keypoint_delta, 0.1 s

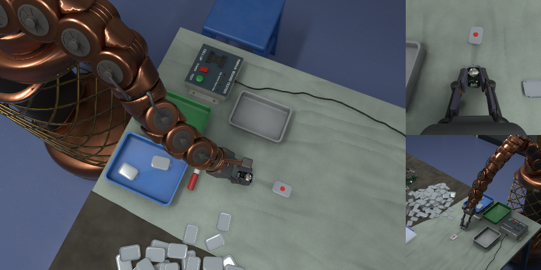R 112 882 170, 65 74 -15, -23 0 -97, 26. Camera 910, -1 95 31, 100 1 0

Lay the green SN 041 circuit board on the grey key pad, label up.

R501499500502502515495502486
